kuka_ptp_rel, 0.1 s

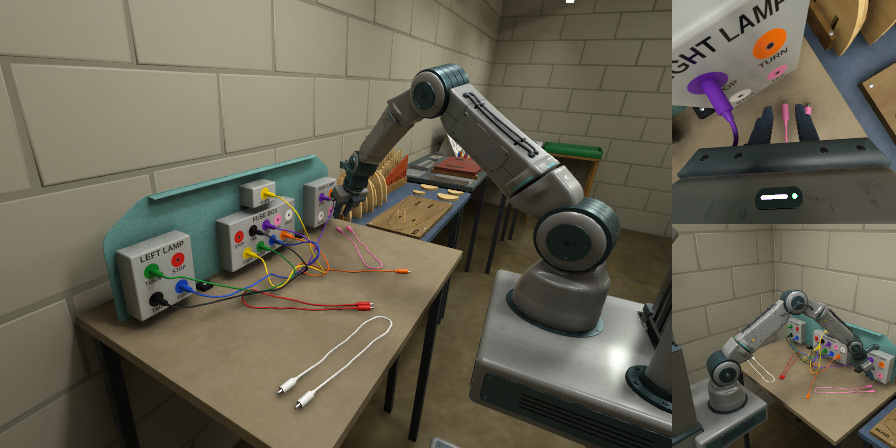R joints 16 49 -15 87 25 17 -14, 678 -312 70, 42 -26 -87, -51 -86 0, 30. Torso joints 556. Base. Camera 173 723 492, 42 -83 -37, -88 -46 4

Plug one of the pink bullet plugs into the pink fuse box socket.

PTP_REL {A1 -0.19, A2 0.73, A3 -0.13, A4 -0.06, A5 0.24, A6 -0.60, A7 0.45}
